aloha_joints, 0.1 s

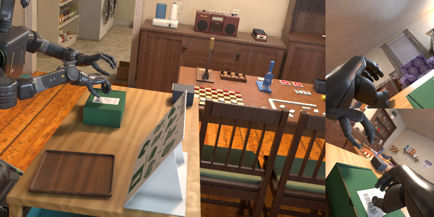R joints 96 60 -86 121 60 -28 32, 523 -98 111, 34 36 -87, 60 62 50, 19, tips 15 29 124, 21 63 126, 4 63 125, -13 63 122, -27 66 110. L joints 66 45 -66 134 -18 -64 76, 536 75 165, 83 -25 -51, -48 14 -86, 32, tips 15 -23 125, 21 -71 126, 4 -70 125, -12 -70 121, -28 -73 109. Torso joints 181. Base. Camera 762 -1836 779, 2 93 -38, 99 2 12
[1.144, 0.779, -1.148, 2.337, -0.320, -1.122, 1.330, 0.34, 0.015, -0.023, 0.125, 0.021, -0.071, 0.126, 0.004, -0.070, 0.125, -0.012, -0.070, 0.121, -0.028, -0.073, 0.109, 1.677, 1.055, -1.509, 2.115, 1.039, -0.490, 0.561, 0.20, 0.015, 0.029, 0.124, 0.021, 0.063, 0.126, 0.004, 0.063, 0.125, -0.013, 0.063, 0.122, -0.027, 0.066, 0.110, 0.181, 0.000, 0.000, 0.000]

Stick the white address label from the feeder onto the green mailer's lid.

[1.144, 0.779, -1.148, 2.338, -0.320, -1.123, 1.330, 0.34, 0.015, -0.023, 0.125, 0.021, -0.071, 0.126, 0.004, -0.071, 0.125, -0.012, -0.070, 0.121, -0.027, -0.072, 0.109, 1.748, 1.108, -1.515, 2.120, 1.199, -0.496, 0.447, 0.19, 0.015, 0.029, 0.124, 0.021, 0.063, 0.126, 0.004, 0.064, 0.125, -0.013, 0.063, 0.122, -0.027, 0.067, 0.109, 0.181, 0.000, 0.000, 0.000]
